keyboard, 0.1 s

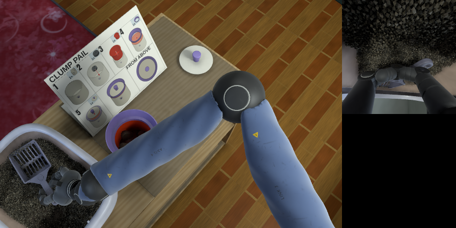R -414 1112 219, -67 70 22, -29 2 -96, 0, tips 0 -2 164, 15 -26 119, -15 32 179. Base. Camera 1173, 0 92 40, 100 0 0

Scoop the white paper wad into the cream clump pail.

> a2 r7 s4 i1 j1
